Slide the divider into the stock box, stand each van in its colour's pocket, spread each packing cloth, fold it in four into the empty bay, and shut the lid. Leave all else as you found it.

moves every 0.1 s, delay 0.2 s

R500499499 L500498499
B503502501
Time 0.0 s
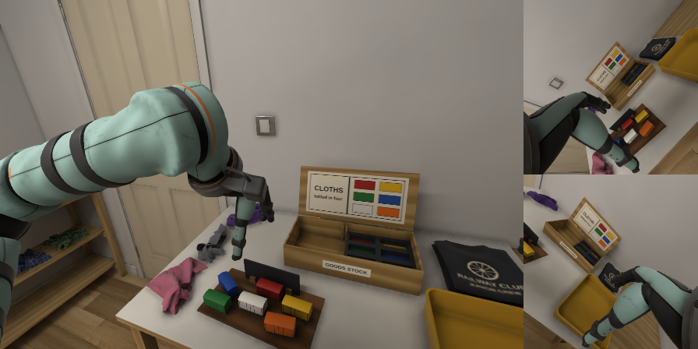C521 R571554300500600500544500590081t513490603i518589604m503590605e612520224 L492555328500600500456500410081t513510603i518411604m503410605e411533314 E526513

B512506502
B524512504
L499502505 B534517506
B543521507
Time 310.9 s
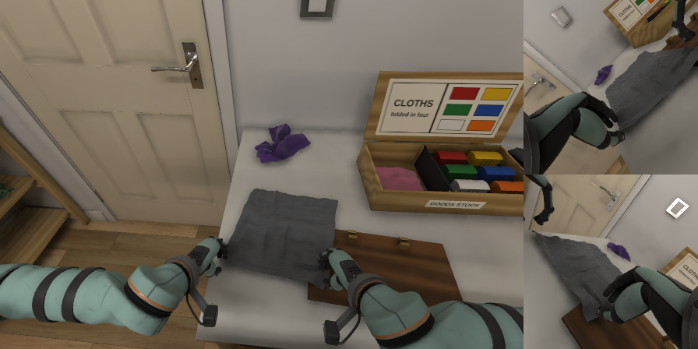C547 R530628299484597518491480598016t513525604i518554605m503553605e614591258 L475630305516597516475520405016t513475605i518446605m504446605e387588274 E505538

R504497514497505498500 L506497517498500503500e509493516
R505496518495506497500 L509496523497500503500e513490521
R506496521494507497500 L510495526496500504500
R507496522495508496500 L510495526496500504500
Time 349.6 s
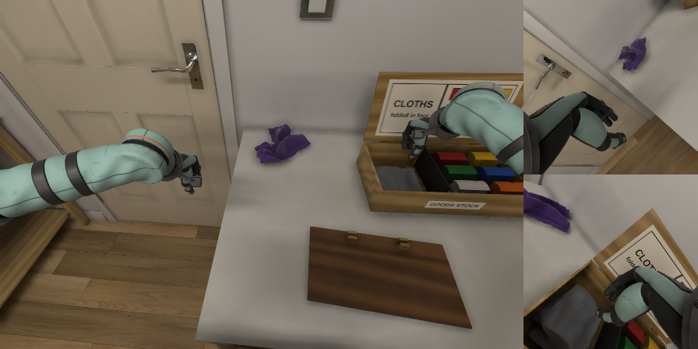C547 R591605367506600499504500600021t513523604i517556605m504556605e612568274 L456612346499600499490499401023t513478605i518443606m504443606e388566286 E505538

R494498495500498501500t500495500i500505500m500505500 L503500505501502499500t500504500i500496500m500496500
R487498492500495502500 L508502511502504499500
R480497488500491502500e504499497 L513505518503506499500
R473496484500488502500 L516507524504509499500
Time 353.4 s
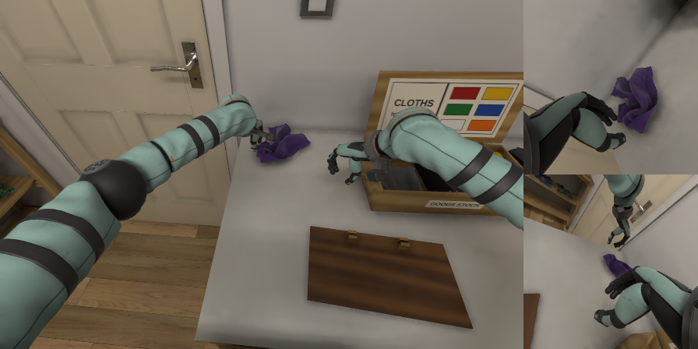C547 R545609349500600501441500581030t512518604i517561605m504561605e607575276 L494620392502600506482506402023t513478604i518443605m504443605e442571306 E505538

L507494501498492501500
L503496498500495501500e536487491
L500497497e526491492
Le510497497
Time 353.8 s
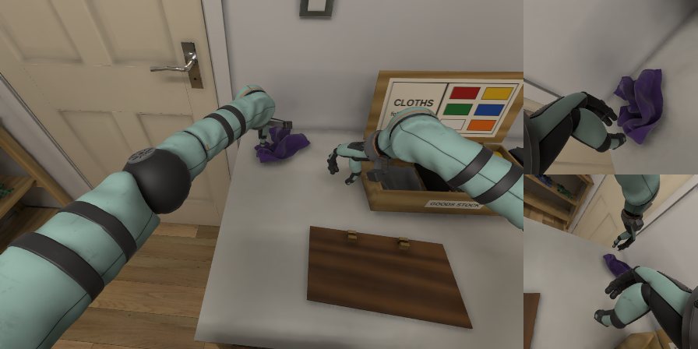C547 R545609349500600501441499581030t512518604i517561605m504561605e607575276 L498618395501600501498501400023t513478604i518443605m504443605e461565305 E505538

L497499496500500500500
hold
L498498496
R499499499 L498498496
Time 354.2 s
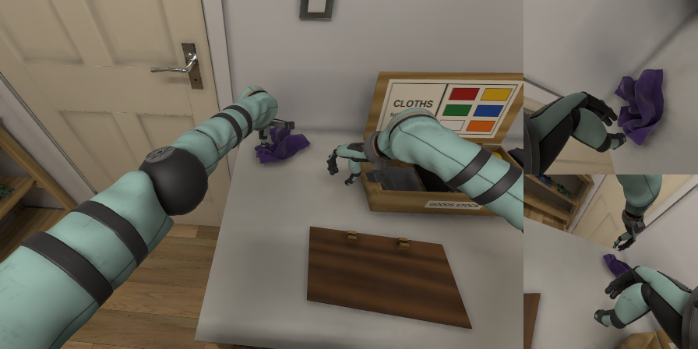C547 R545610350500600501441499581030t512518604i517561605m504561605e607575276 L498619395500600502499502400023t513478604i518443605m504443605e468563303 E505538

R499505499499500500500e500505503 L500504496e498509502
R499515500e502511505 L500516497499500500500e489528507
R499522500e504518507 L498524498e482548509
R499522501e505519506 L497522500e484551507
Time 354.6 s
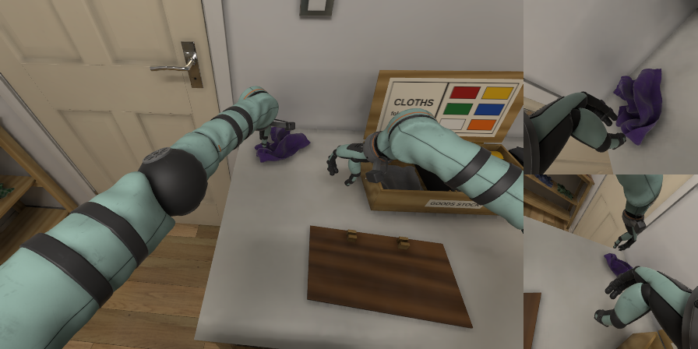C547 R545611349500600500441500581030t512518604i517561605m504561605e607575276 L499620393500600501499501400023t513478604i518443605m504443605e465565304 E505538

R499518500e506516506 L497516500e490545505
R499511497e506514507 L498509497e494543504
R500500497501500500500e505506505 L499499496501500500500e500529501
Re501499503 L499495497e504508499
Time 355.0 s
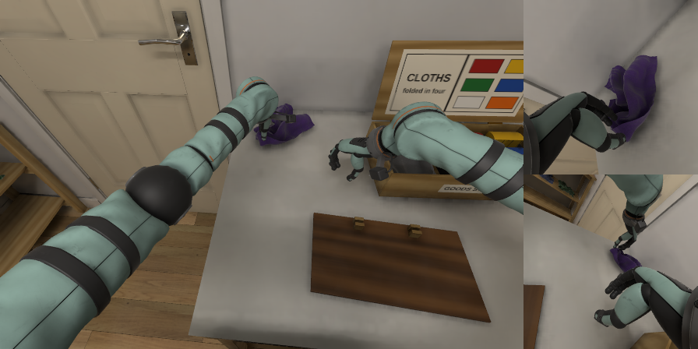C550 R544609343500600500441500581030t512518604i517561605m504561605e609570271 L498618388500600500499500400023t513478604i518443605m504443605e460572299 E505538

hold
R499499498
hold
L499499499
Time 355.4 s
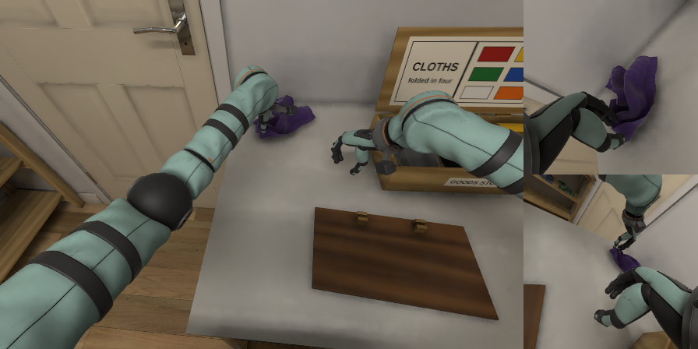C551 R544606341500600501441499581030t512518604i517561605m504561605e611568271 L497614386500600501500501400023t513478604i518443605m504443605e459578298 E505538

L499501500500502499500
L498503500501505499500
L497504499501505500500
L498505499500504500500
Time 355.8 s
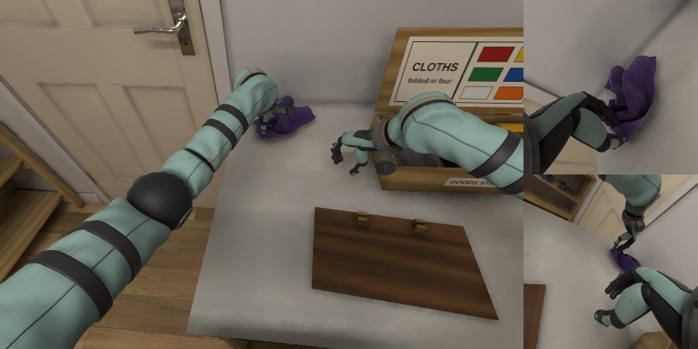C551 R544606341500600500441500581030t512518604i517561605m504561605e611568271 L497615387500600502496502400023t513478604i518443605m504443605e459578298 E505538

L498506498
L499505498500501500500
L499504498
R499498499 L499502497
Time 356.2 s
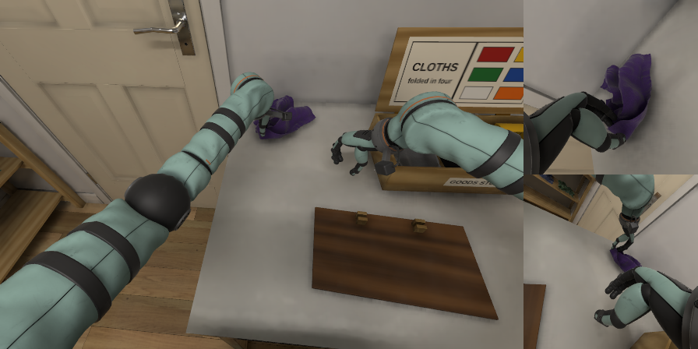C551 R544606341500600500441500581030t512518604i517561605m504561605e611568271 L497618387500600502492502400023t513478604i518443605m504443605e458578298 E505538

L498501497
L498500498
hold
hold
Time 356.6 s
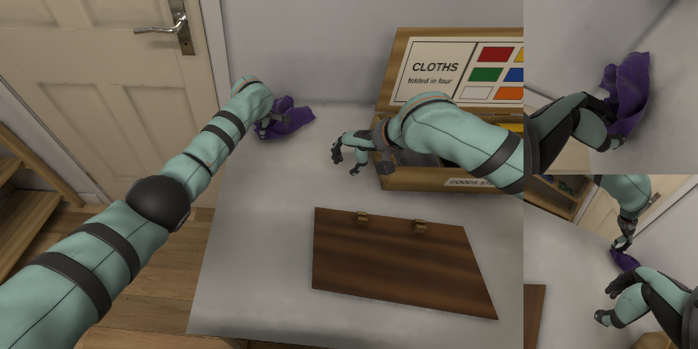C551 R544606341500600500441500581030t512518604i517561605m504561605e611568271 L497620387500600502492502400023t513478604i518443605m504443605e458579297 E505538

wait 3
L498498497
hold
hold
Lt500499500i500501500m500501500
Lt500496500i500504500m500504500
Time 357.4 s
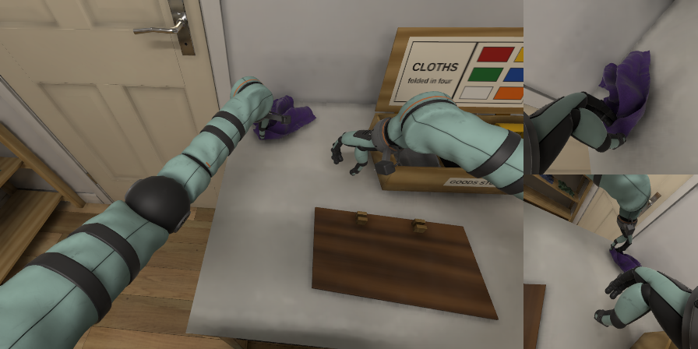C551 R544606341500600500441500581030t512518604i517561605m504561605e611568271 L497620387500600502492502400023t513478604i518443605m504443605e458579297 E505538

hold
Lt500496500i500504500m500504500
Lt500497500i500504500m500504500
Lt500497500i500504500m500504500
Lt500497500i500505500m500504500
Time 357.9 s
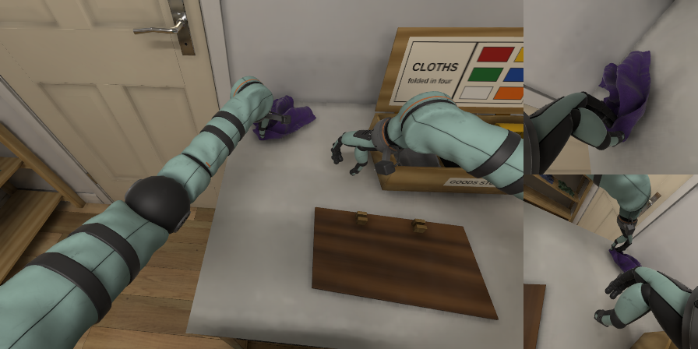C551 R544606341500600500441500581030t512518604i517561605m504561605e611568271 L497620387500600502492502400014t513474604i518447605m504447605e458579297 E505538

Lt500497500i500505500m500505500
Lt500497500i500505500m500505500
Lt500496500i500505500m500505500
Li500506500m500505500
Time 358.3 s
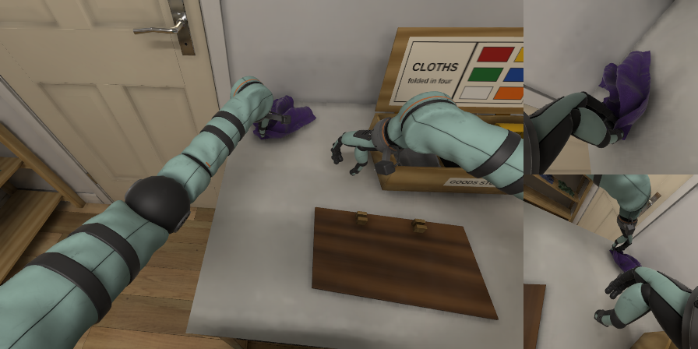C551 R544606341500600500441500581030t512518604i517561605m504561605e611568271 L497620387500600502492502400006t513471604i518452606m504453605e458579297 E505538

Lt500496500i500506499m500505500
Lt499496500i500506498m500505500
Lt500495500i500506498m500505500
Lt500494500
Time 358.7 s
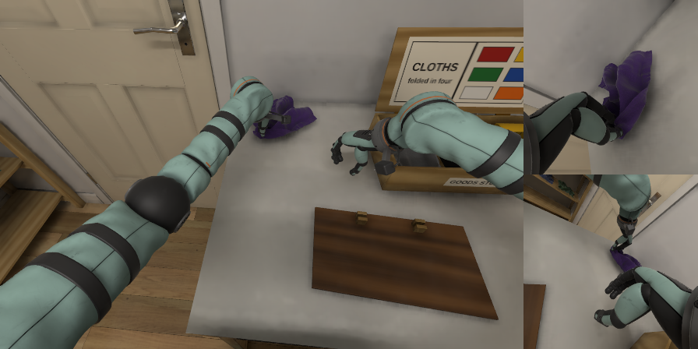C551 R544606341500600500441500581030t512518604i517561605m504561605e611568271 L497620387500600502492502400000t513469605i518457606m504457606e458579297 E505538

Lt501494498i499502499m500503498
Lt502482493i498509496m501507496
Lt503473488i497516493m501511494
Lt504470485i497519490m501512493
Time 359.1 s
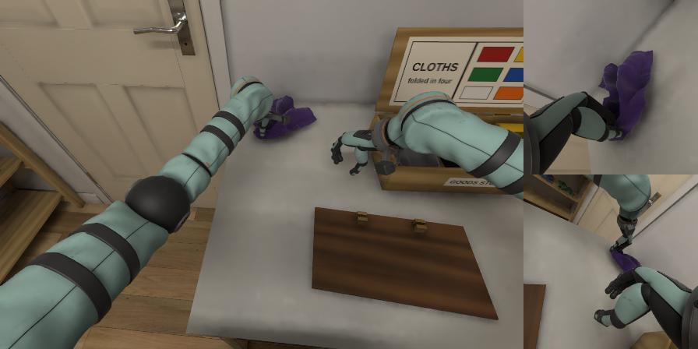C551 R544606341500600500441500581030t512518604i517561605m504561605e611568271 L497620387500600502492502400000t512468605i518458605m504459606e458579297 E505538

Li497518491
hold
hold
hold
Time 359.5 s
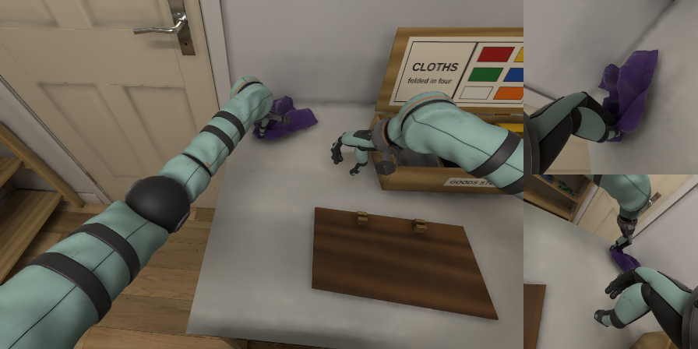C551 R544606341500600500441500581030t512518604i517561605m504561605e611568271 L497620387500600502492502400000t511467605i518461604m503460606e458579297 E505538

hold
L499491497
L498483495
L497479493
L497478492501500500500
L496479489501501500500
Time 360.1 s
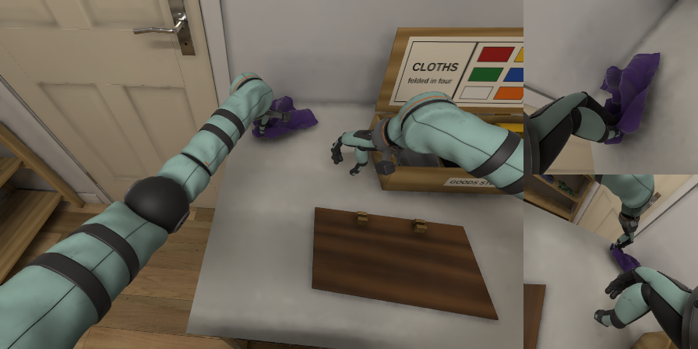C551 R544606341500600500441500581030t512518604i517561605m504561605e611568271 L497616386500600502492502400000t511467605i518461604m503460606e457579297 E505538

L495480487501502500500
L494481486502502499500e489509498
L493481485502502499500e484507499
L492482485502502500500e483504500
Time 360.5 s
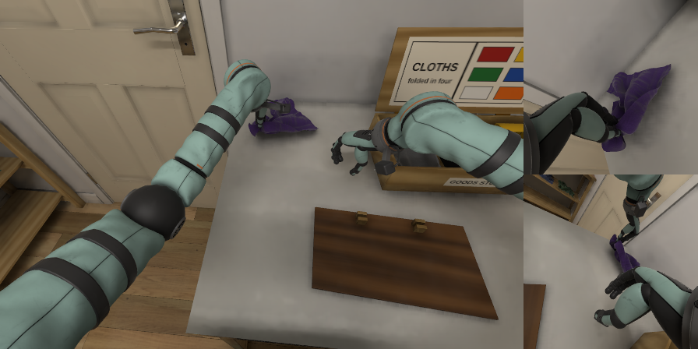C551 R544606341500600500441500581030t512518604i517561605m504561605e611568271 L495607381501600504490504401000t511467605i518461604m503460606e453585295 E505538

L494483485502502500500e484503501
L495484487502502500500e489503500
L495486489501502500500
L496490491
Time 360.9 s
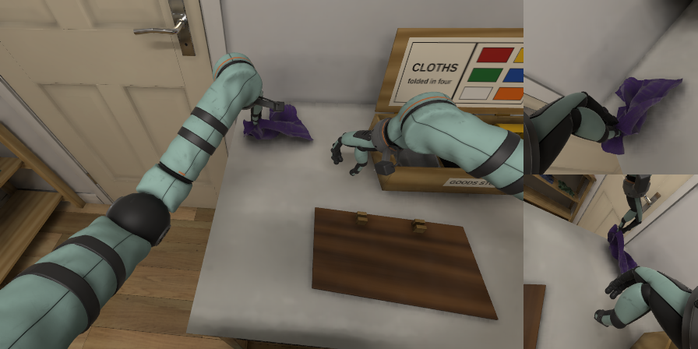C551 R544606341500600500441500581030t512518604i517561605m504561605e611568271 L493599375501600508487508401000t511467605i518461604m503460606e446588295 E505538

L497493494
hold
hold
L500498499501500500500
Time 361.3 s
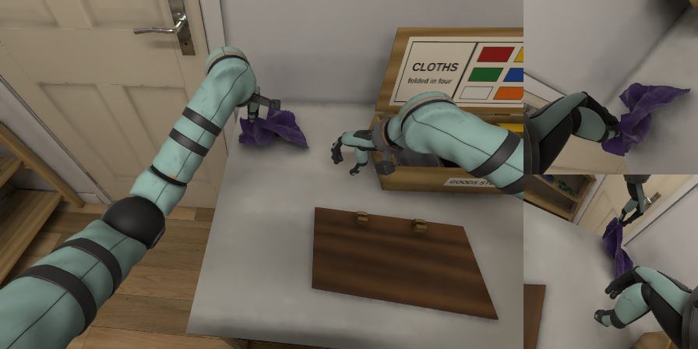C551 R544606341500600500441500581030t512518604i517561605m504561605e611568271 L491596372501600508486508401000t511467605i518461604m503460606e446589295 E505538

hold
hold
hold
L499499499
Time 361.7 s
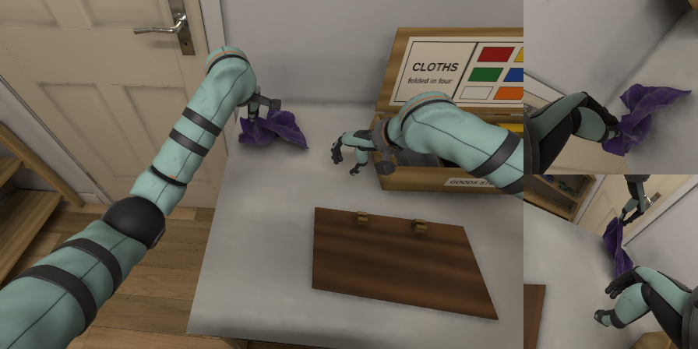C551 R544606341500600500441500581030t512518604i517561605m504561605e611568271 L492596373501600509486509401000t511467605i518461604m503460606e446589294 E505538

R499495499 L499495499
R499486499e497488499 L499486498e509490495
R499478498501500500500e496477497 L499477498e515481489
R499473497e495473496 L499473497501500500500e515474489
R499476498e494477497 L499477497e514475489
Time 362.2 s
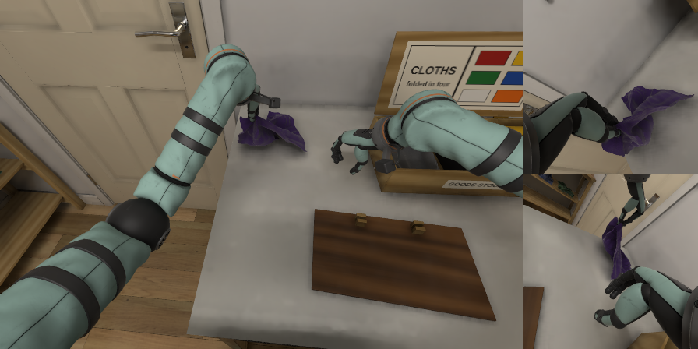C550 R544605343500600501441499581030t512518604i517561605m504561605e611567272 L492595375502600509485509401000t511467605i518461604m503460606e450589294 E505538

R499483500e493480497 L499483499e513476490
R500492501499500500500e493486498 L499492501499500500500e511481491
R500499500 L499500501e509492494
R499501499
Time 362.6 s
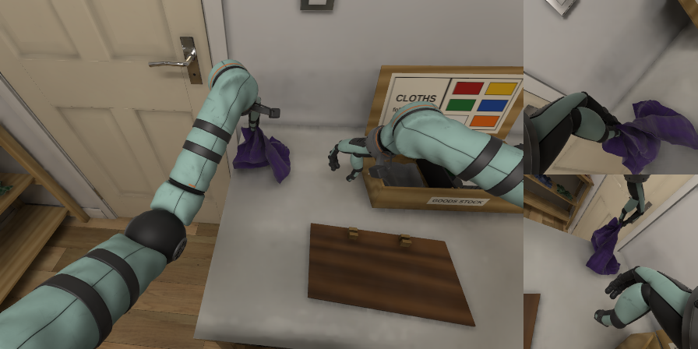C547 R545608349500600501441499581030t512518604i517561605m504561605e609569277 L492597381502600509485510402000t511467605i518461604m503460606e455591297 E505538

hold
hold
hold
hold
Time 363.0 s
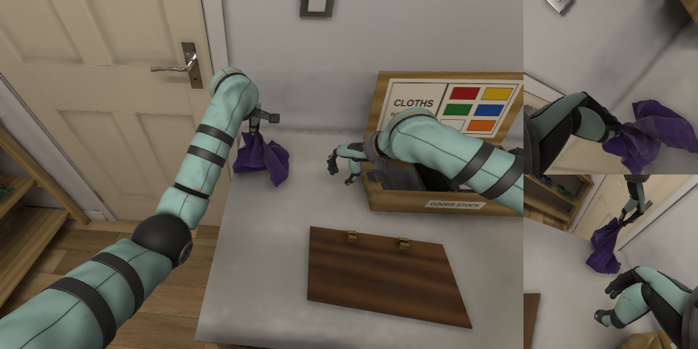C547 R545610349500600500441500581030t512518604i517561605m504561605e609569277 L492600381502600509485509401000t511467605i518461604m503460606e457591295 E505538

hold
Le490496505
L500498499e477492510
Le470487513
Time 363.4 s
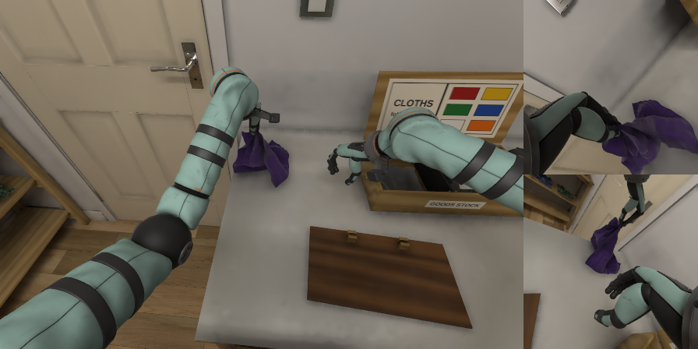C547 R545609350500600500441499581030t512518604i517561605m504561605e609569277 L492599381502600509485509402000t511467605i518461604m503460606e457591296 E505538

Le469483513
Le470479513
Le472475513
Le475471512
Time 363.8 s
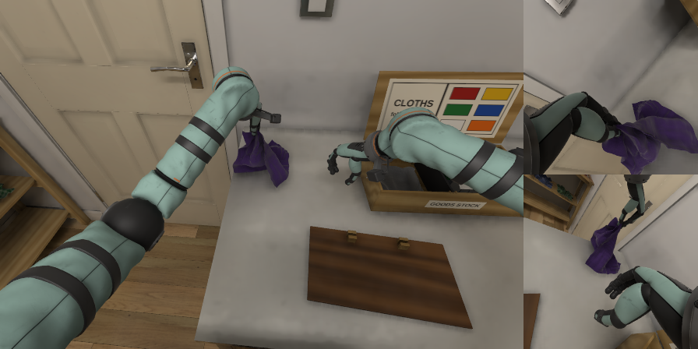C547 R545609350500600500441499581030t512518604i517561605m504561605e609569277 L493600381501600509485509402000t511467605i518461604m503460606e446586300 E505538

Le478468510
Le482466509
Le489475506
hold
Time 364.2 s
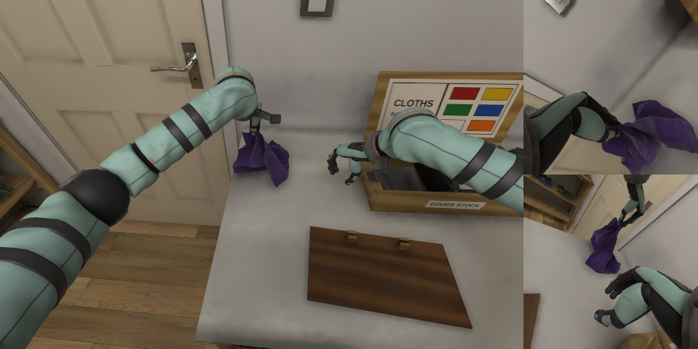C547 R545609350500600500441499581030t512518604i517561605m504561605e609569277 L493600381501600509485509402000t511467605i518461604m503460606e432571306 E505538

L499498499
hold
hold
hold
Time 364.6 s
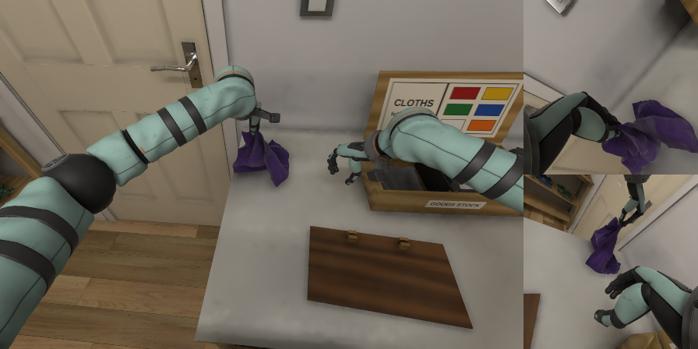C547 R545609349500600500441500581030t512518604i517561605m504561605e609569277 L492599381502600509485509401000t511467605i518461604m503460606e431568307 E505538

R499497498499501502500 L499494496
R500496496499503504500 L499489493501501500500
R501496494498505506500 L498483490
R500495493498506508500 L498478488501501500500
R501494492497508510500 L498475486501502500500
